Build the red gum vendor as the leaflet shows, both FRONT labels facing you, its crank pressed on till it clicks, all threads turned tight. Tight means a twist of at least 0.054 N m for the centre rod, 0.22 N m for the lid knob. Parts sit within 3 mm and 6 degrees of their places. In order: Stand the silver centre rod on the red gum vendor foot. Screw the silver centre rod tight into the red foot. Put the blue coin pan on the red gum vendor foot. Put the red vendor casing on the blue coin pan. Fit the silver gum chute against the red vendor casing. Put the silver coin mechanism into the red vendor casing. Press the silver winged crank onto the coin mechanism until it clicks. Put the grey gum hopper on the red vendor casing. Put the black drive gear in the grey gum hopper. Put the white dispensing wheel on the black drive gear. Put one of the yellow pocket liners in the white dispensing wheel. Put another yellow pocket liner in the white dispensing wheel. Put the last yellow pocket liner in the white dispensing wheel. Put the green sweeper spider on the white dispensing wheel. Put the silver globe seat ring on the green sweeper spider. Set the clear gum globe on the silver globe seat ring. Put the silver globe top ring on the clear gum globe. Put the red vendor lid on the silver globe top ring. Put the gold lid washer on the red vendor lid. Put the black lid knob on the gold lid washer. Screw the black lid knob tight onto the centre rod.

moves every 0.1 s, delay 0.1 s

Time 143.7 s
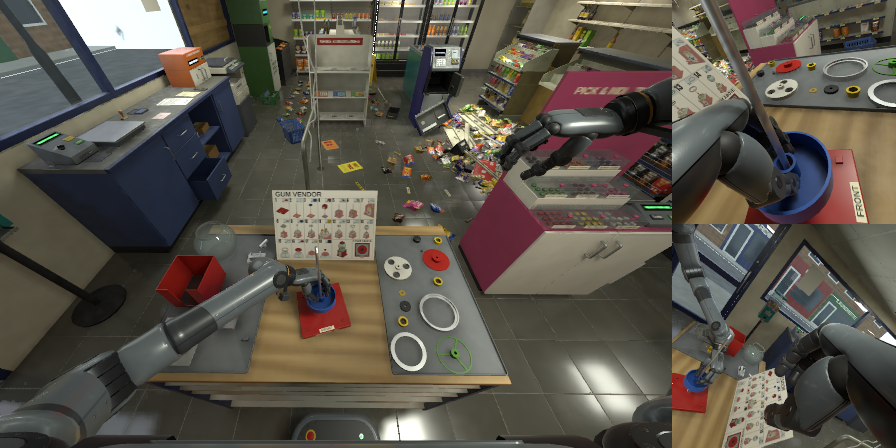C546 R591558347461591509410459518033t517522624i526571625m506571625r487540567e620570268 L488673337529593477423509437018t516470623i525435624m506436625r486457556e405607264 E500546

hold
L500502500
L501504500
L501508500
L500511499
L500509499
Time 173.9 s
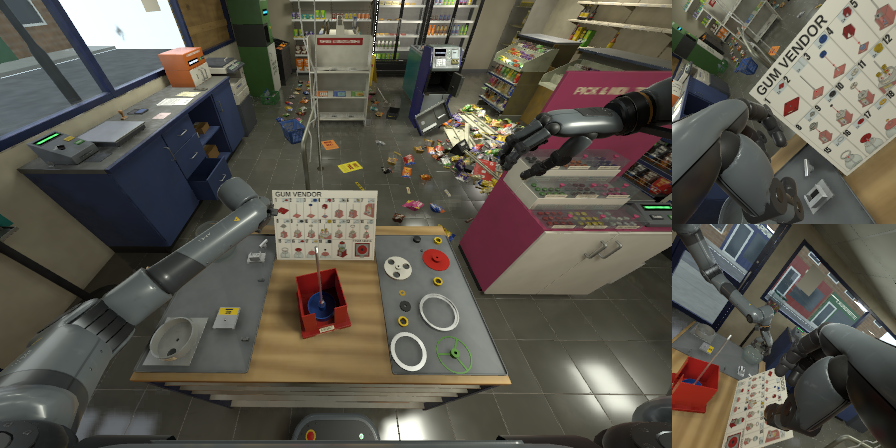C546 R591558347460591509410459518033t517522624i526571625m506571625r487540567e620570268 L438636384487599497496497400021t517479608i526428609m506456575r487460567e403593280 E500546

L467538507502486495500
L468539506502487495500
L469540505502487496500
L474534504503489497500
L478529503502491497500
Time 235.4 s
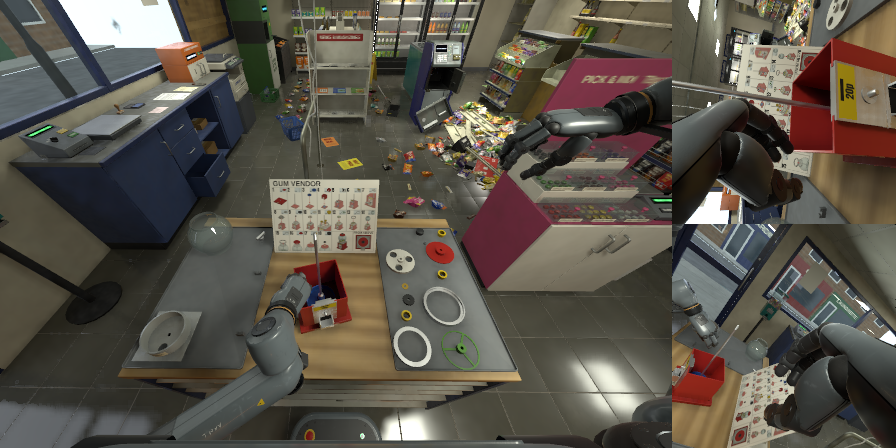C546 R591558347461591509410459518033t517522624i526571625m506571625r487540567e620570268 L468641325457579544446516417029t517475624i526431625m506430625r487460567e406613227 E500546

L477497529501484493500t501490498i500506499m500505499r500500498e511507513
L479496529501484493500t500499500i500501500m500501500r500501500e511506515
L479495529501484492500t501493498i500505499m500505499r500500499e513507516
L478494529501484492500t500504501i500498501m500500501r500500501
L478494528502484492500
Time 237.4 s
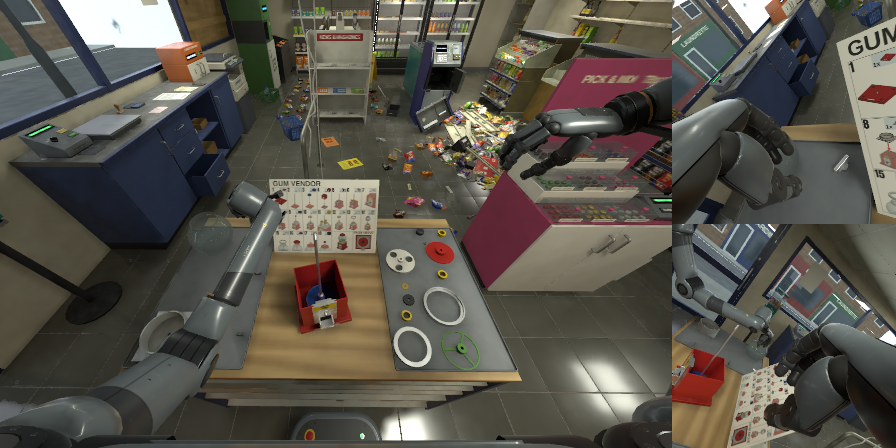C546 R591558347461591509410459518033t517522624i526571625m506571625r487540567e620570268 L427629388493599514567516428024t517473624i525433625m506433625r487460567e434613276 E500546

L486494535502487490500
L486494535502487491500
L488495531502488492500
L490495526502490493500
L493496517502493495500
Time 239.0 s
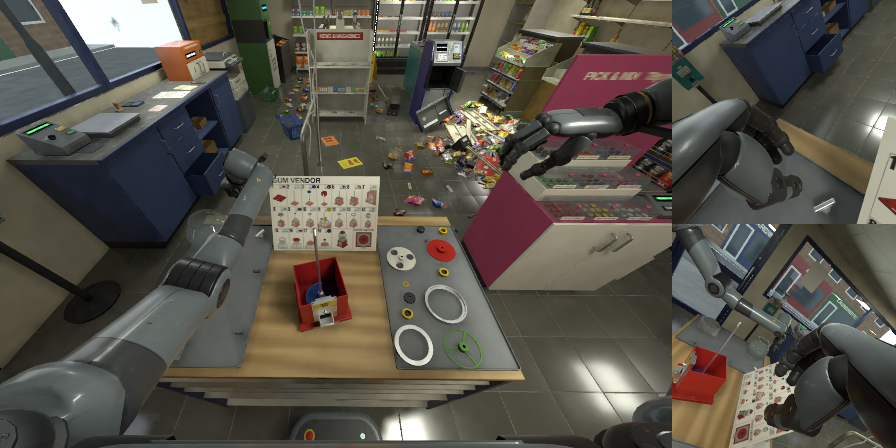C546 R591558347461591509410459518033t517522624i526571625m506571625r487540567e620570268 L420626411510598518587500451024t517473624i525433625m506433625r487460567e439590300 E500546

R500527500e500525499 L500527500e501523499
R500523500e500522500 L500523499e500522499
R500520499e500521500 L500520499e500521499
R500519499e500520500 L499519500e500520500
R500520499e500521500 L500521500e500521500
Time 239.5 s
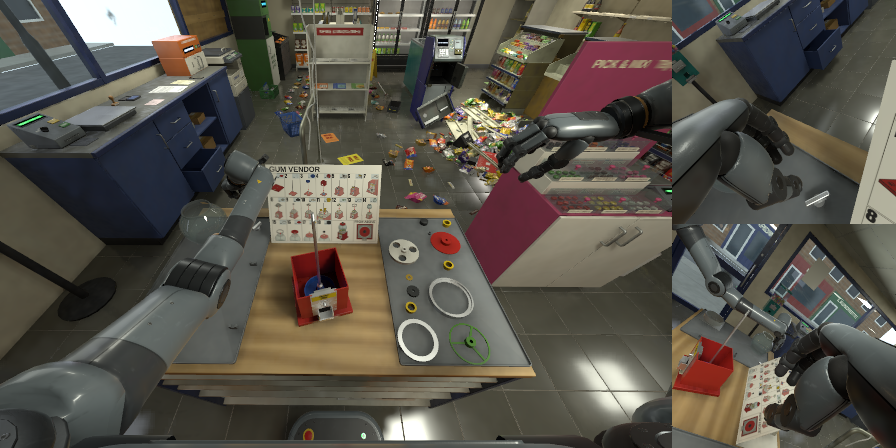C546 R591560347460591509410459518033t517522624i526571625m506571625r487540567e620571267 L419627411510598518587500451024t517473624i525433625m506433625r487460567e439590299 E500546

R500522500e500522500 L500522500e500522500
R500521500e500521501 L500521500e500522499
R500521500e500521501 L500521500e500522499
R499521500e500521500 L500522500e500522500
R499521500e500521500 L500521500e500522500
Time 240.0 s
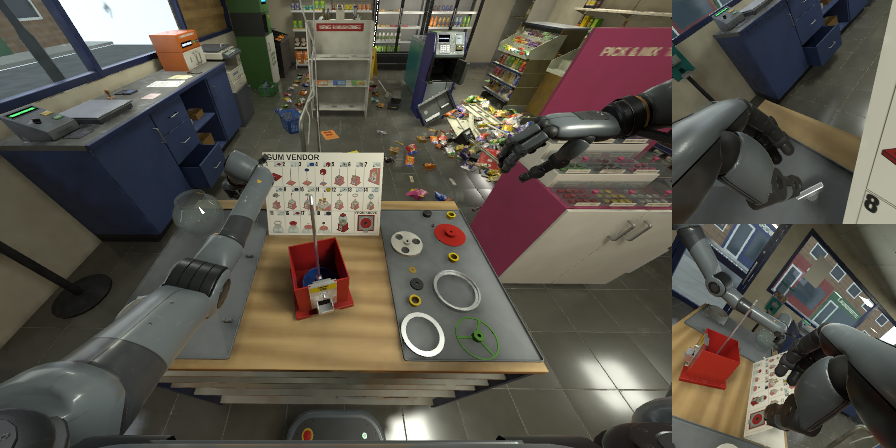C546 R591560347460591509410459518033t517522624i526571625m506571625r487540567e620570268 L419627411510598518587500451024t517473624i525433625m506433625r487460567e439590299 E500546

R500522500e500522500 L500521500e500522500
R500519500e500521501 L500519500e500522500
R500514499e500518502 L500515500e499520500
R500508499 L500508500e500511500
hold
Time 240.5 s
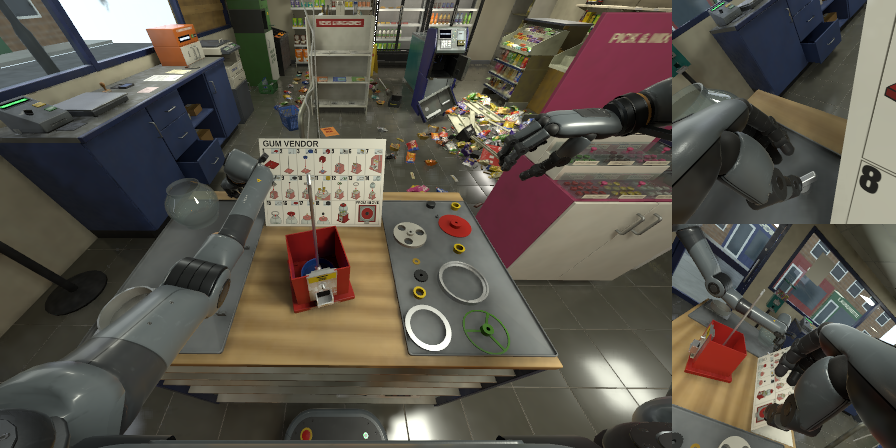C546 R591558347460591509410459518033t517522624i526571625m506571625r487540567e620570268 L420626411510598518587500451024t517473624i525433625m506433625r487460567e439590300 E500546

hold
hold
hold
hold
L499509500
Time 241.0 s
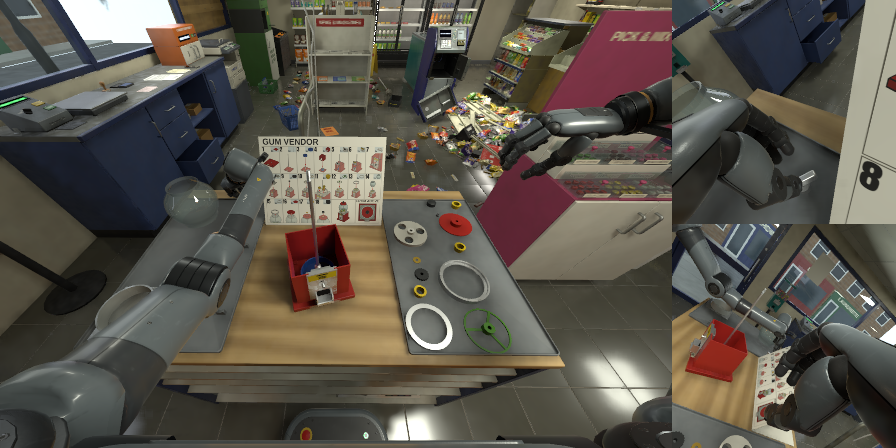C546 R591558347460591509410459518033t517522624i526571625m506571625r487540567e620570268 L420626411510598518587500451024t517473624i525433625m506433625r487460567e439590300 E500546

R500500500 L499518500
L499525500
L500527500501499500500
L500520500
L500511500500500500500
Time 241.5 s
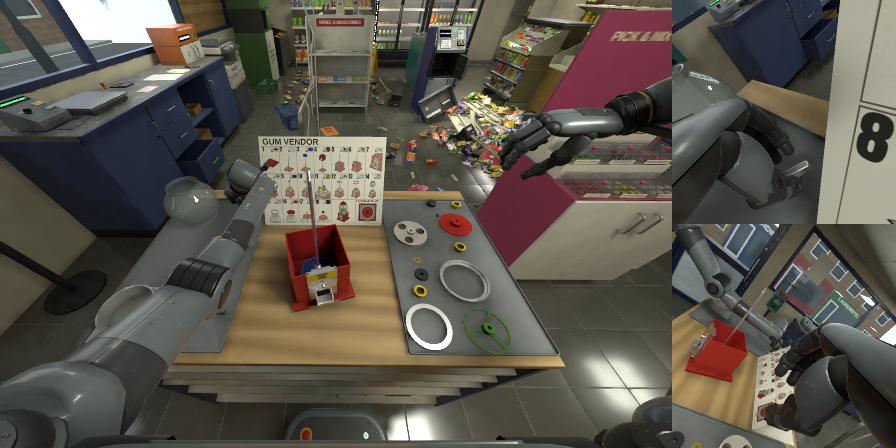C546 R591558347461591509410459518033t517522624i526571625m506571625r487540567e620570268 L419636411510598518587500452024t517473624i525433625m506433625r487460567e440591299 E500546

hold
L500501499
hold
hold
L500497500
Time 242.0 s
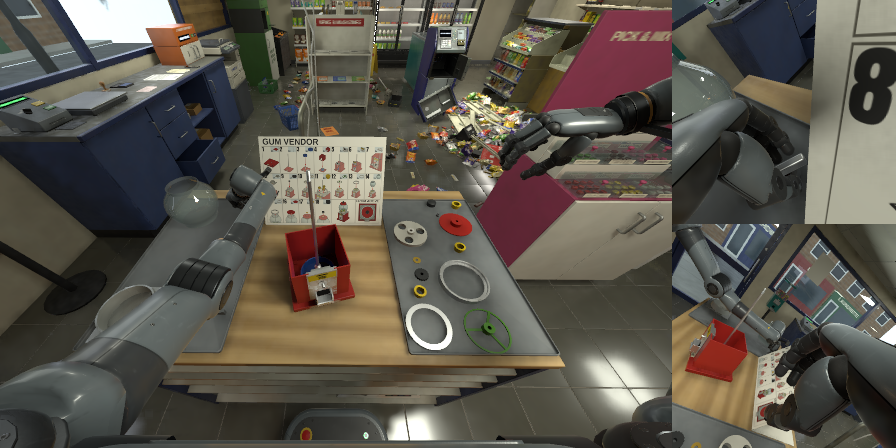C546 R591558347460591509410459518033t517522624i526571625m506571625r487540567e620570268 L419639411510598518588500452024t517473624i525433625m506433625r487460567e440591299 E500546

L501495500
L502495499
L502496499
hold
hold
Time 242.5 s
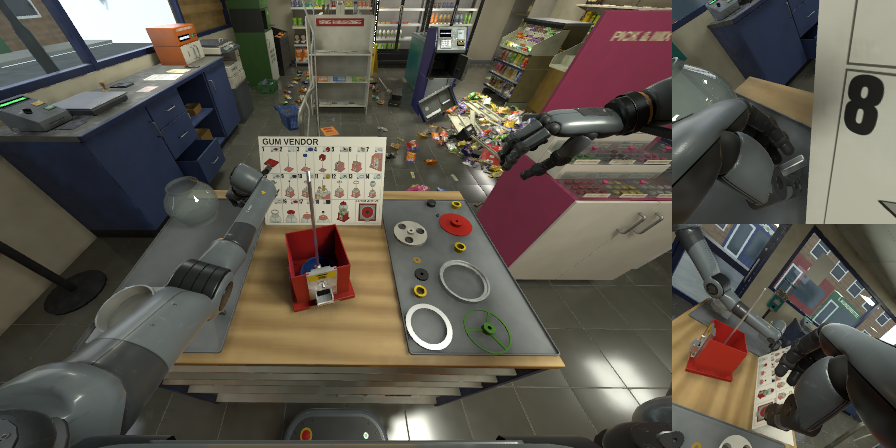C546 R591558347460591509410459518033t517522624i526571625m506571625r487540567e620570268 L420637411510598518587500452024t517473624i525433625m506433625r487460567e440591299 E500546

L500500500
hold
Lt500497500i500504500m500503500
Lt500495500i499506500m500505500
Lt500495500i499506500m500505500
Lt500495500i499506500m500506500
Lt500496500i499506500m500506500
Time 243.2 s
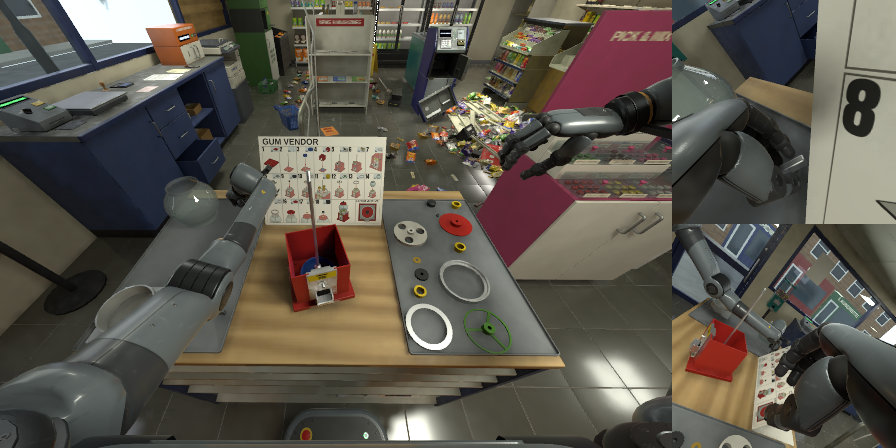C546 R591558347460591509410459518033t517522624i526571625m506571625r487540567e620570268 L420637411510598518587500452016t517469624i525438625m506437625r487460567e440591299 E500546

Lt500496500i499507500m500506500
Lt500496500i499507500m500506500
Lt500494498i500505498m500503498
Lt502480492i499510495m500509495r500500498
Lt504468485i499515492m500514492r500500497
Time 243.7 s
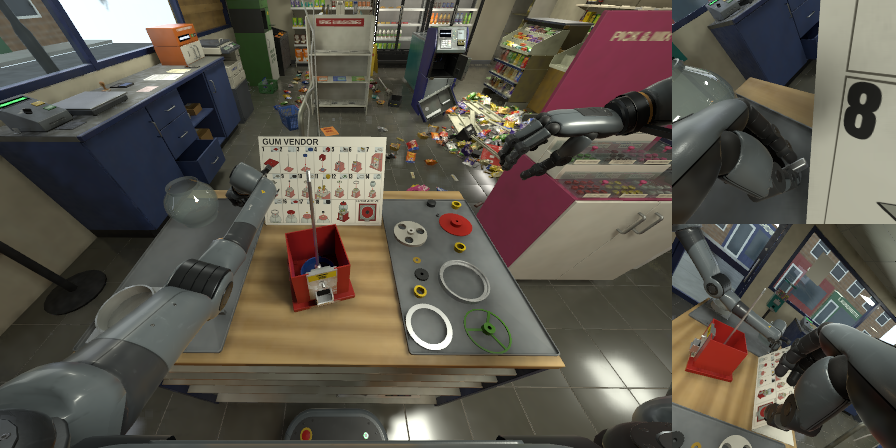C546 R591558347461591509410459518033t517522624i526571625m506571625r487540567e620570268 L420637411510598518588500452007t517467624i524444626m506443626r487460567e440591299 E500546

Lt505465483i499518492m500516491
Li498520491r500500497
Lt505468484r500500497
hold
Lr500500497
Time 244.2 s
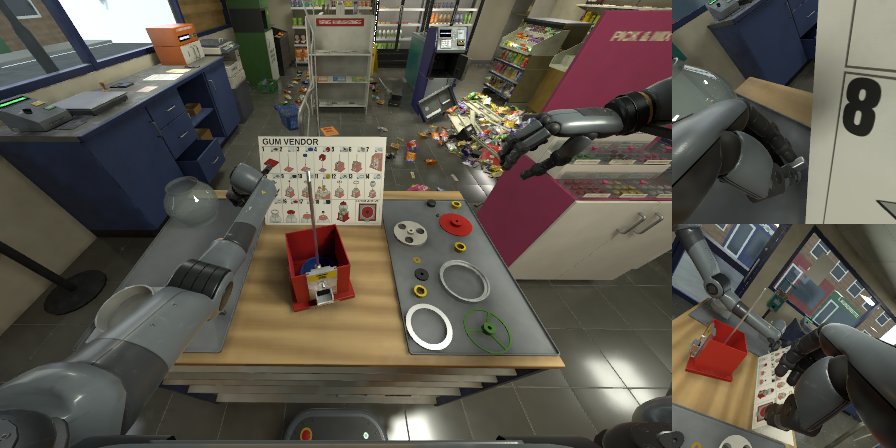C546 R591558347460591509410459518033t517522624i526571625m506571625r487540567e620570268 L420637411510598518588500452004t517463623i524443625m506443624r487460562e440591299 E500546

hold
L500497500
L500493500r500499498
L500485500
L500479500
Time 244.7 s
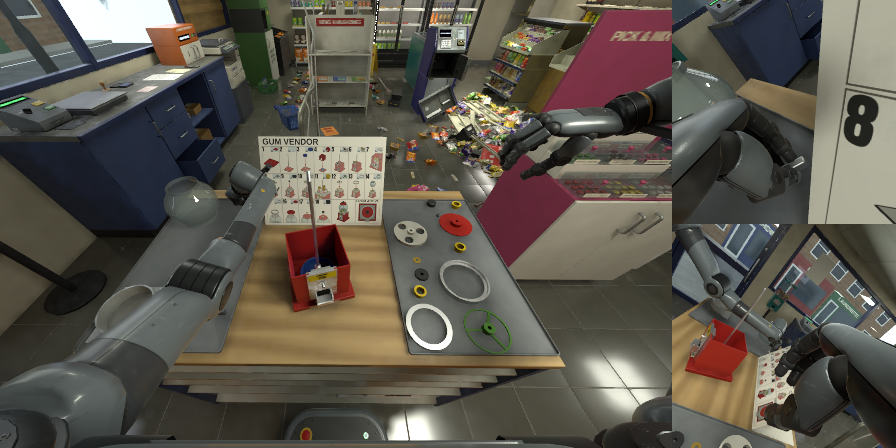C546 R591558347461591509410459518033t517522624i526571625m506571625r487540567e620570268 L420635411510598518587500452004t517463623i524443625m506443624r487459559e440591299 E500546

L500480499m500517491r500499498
L500485499
L500492500
hold
L500500500
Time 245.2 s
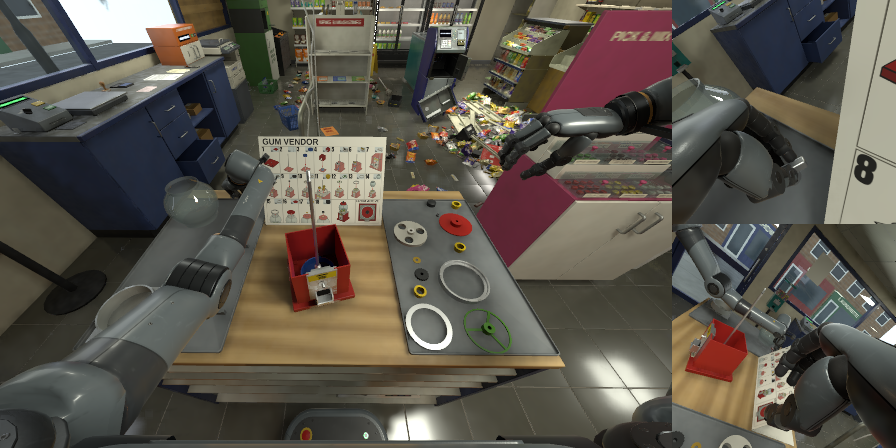C546 R591558347460591509410459518033t517522624i526571625m506571625r487540567e620570268 L420627411510598519587500452004t517463623i524443625m506443625r487458556e440591300 E500546

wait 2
R500497499 L500497500
R500492500e500493500 L500492500e499493500
R500487500e500486500 L500487500e499487499
R500483499e500482500 L500483499e500482499
R500479499e500480500 L500479499e500480500
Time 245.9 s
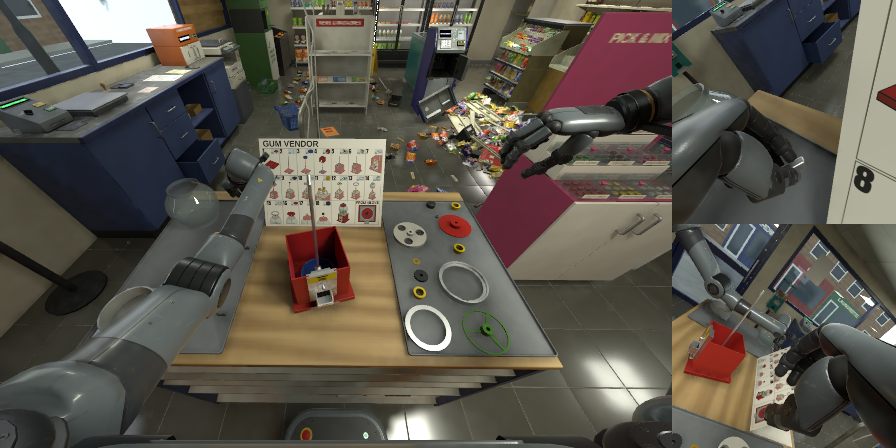C546 R591558347460591509410459518033t517522624i526571625m506571625r487540567e620569268 L420626411510598518587500452004t517463623i524443625m506443625r487458556e439590299 E500546

R500475499e500478502 L500474500e500479500
R500477500e500479502 L500476500e500480500
R500480500e500480500 L500481500e500481500
R500481500e500481500 L500482500e500481500
R500480500e500480500 L500480500e500481500
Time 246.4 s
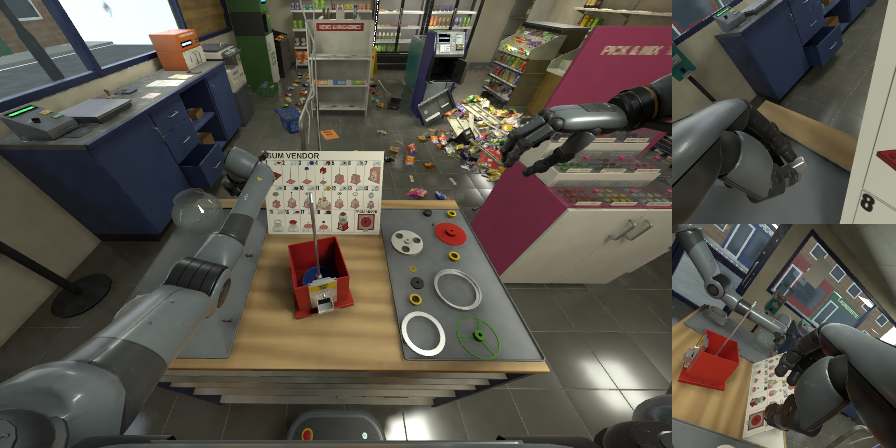C546 R591556347461591509410459518033t517522624i526571625m506571625r487540567e620569269 L420625411510598518587500452004t517463623i524443625m506443625r487458556e439590300 E500546

R499481500e500481500 L500480499e500481500
R499480499e500481500 L500479499e500480500
R500481499e500481500 L500481500e500480500
R500482500e500481500 L500482500e500481500
R500480500e500480500 L499480500e500481500
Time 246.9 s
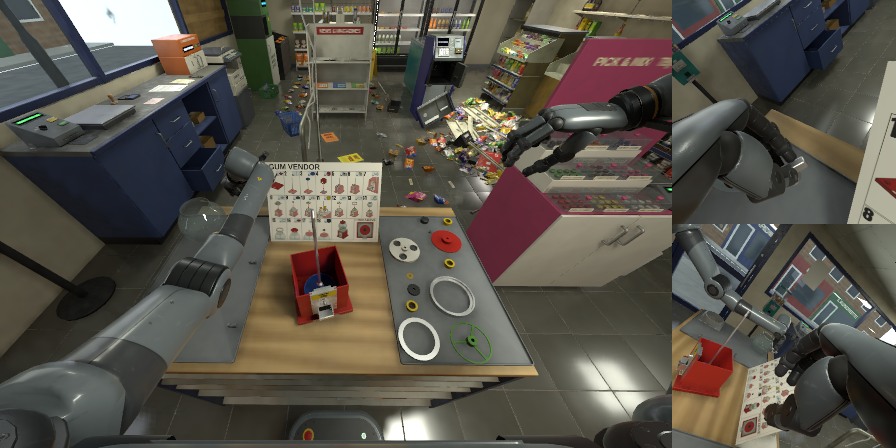C546 R591556347461591509410459518033t517522624i526571625m506571625r487540567e620569269 L420625411510598518587500452004t517463623i524443625m506443625r487458556e439590300 E500546

R500480500e500480500 L500480500e500481500
R500482500e500482500 L500482500e500481500
R500481499e500481500 L500481499e500481500
R500480499e500481500 L500480499e500481500
R500481500e500480500 L500481500e500481500
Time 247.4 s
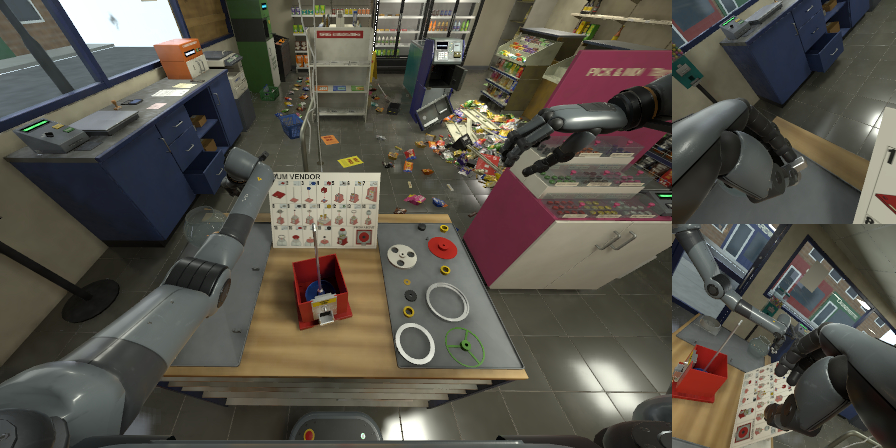C546 R591556347460591509410459518033t517522624i526571625m506571625r487540567e620569269 L420625411510598518587500452004t517463623i524443625m506443625r487458556e439590300 E500546

R500481500e500481500 L500481500e500481500
R500481500e500482500 L500481500e500481500
R500481500e500481500 L500481500e500481500
R500482500e500481500 L500482500e500481500
R500482499e500482500 L500482500e500481500
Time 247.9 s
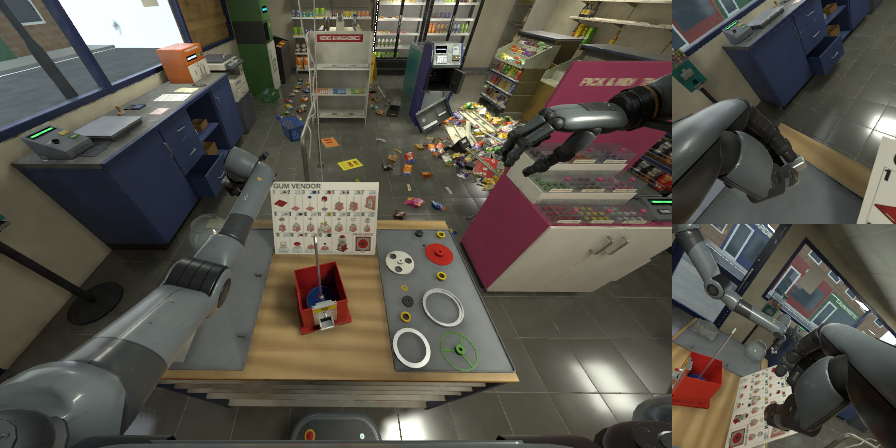C546 R591556347460591509410459518033t517522624i526571625m506571625r487540567e620569269 L420625411510598518587500452004t517463623i524443625m506443625r487458556e439590300 E500546

R500484499e500483499 L500483499e500482499
R500488500e500485498 L499488499e500483499
R500493500e500491499 L500494500e501490500
Le500497500
hold
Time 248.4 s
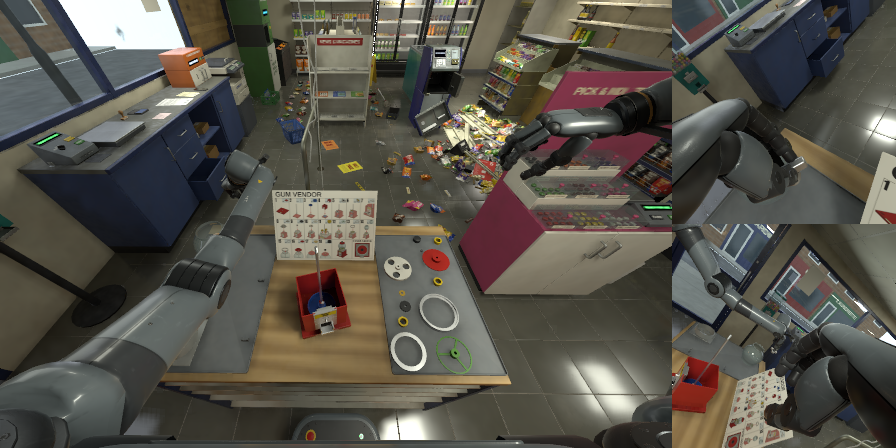C546 R591558347461591509410459518033t517522624i526571625m506571625r487540567e620570268 L420627411510598518587500451004t517463623i524443625m506443625r487458556e439590300 E500546

hold
hold
Lt505469485i498521490r500499500
L500499497
L500501493499501502500
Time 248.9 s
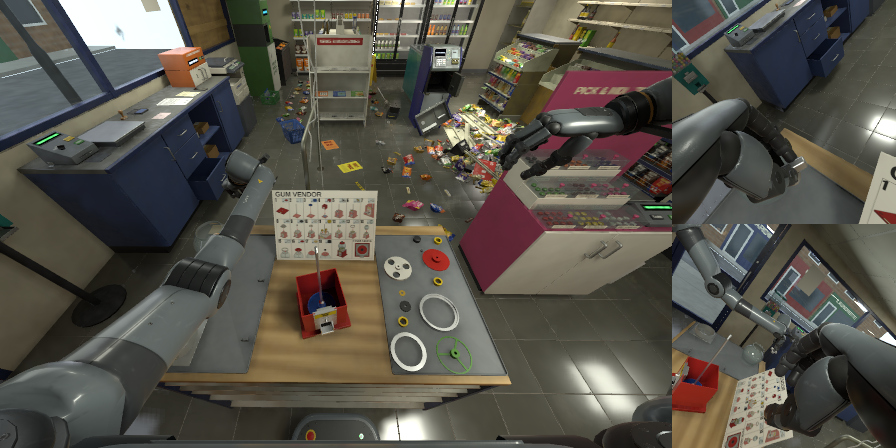C546 R591558347460591509410459518033t517522624i526571625m506571625r487540567e620570268 L420627411510598518587500452004t517463623i524443625m506443625r486458556e439590299 E500546

L501504487497504504500
L503506479496506506500
L503509470494508508500
L504512462492510509500
L505514457491511511500
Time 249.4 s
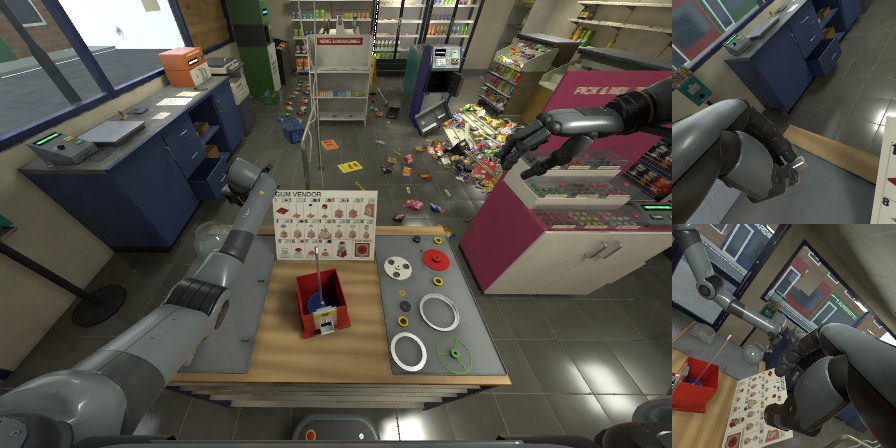C546 R591558347460591509410459518033t517522624i526571625m506571625r487540567e620570268 L421630401502599512583505444004t517463623i524443625m506443624r486457556e437600292 E500546

L505515454490512512500
L505515455490512511500
L505514457490512511500
L506514457490512511500
L506514458490511511500
